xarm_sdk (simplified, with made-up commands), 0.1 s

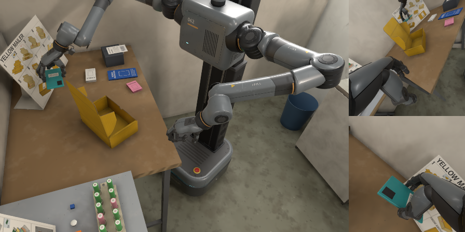R 627 -439 977, 0 1 -100, 91 -41 -1, 67, tips 17 13 124, 28 97 125, 6 97 124, -14 43 56. L 477 226 976, -1 0 -100, -55 84 0, 60, tips 17 -9 123, 27 -84 124, 6 -85 124, -13 -41 67. Base. Camera 976 595 1743, -53 -45 -72, -68 73 5
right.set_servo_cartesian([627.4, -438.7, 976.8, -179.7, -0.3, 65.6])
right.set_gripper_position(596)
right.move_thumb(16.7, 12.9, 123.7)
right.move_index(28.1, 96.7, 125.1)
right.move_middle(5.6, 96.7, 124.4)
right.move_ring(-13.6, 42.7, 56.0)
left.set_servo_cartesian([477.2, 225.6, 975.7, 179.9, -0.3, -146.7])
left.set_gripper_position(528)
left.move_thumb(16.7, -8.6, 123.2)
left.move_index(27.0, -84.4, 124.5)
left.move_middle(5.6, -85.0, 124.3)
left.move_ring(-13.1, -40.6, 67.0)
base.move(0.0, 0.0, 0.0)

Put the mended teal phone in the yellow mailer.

right.set_servo_cartesian([642.5, -419.5, 977.6, -180.2, -0.3, 67.1])
right.set_gripper_position(465)
right.move_thumb(17.6, 24.8, 122.5)
right.move_index(28.1, 92.6, 125.6)
right.move_middle(5.6, 88.7, 124.3)
right.move_ring(-13.5, 42.8, 55.9)
left.set_servo_cartesian([476.6, 228.2, 975.5, 179.9, -0.3, -146.2])
left.set_gripper_position(525)
left.move_thumb(16.8, -8.5, 123.2)
left.move_index(27.1, -83.7, 124.4)
left.move_middle(5.6, -84.6, 124.3)
left.move_ring(-13.1, -40.7, 67.0)
base.move(-1.9, 0.0, -1.3)
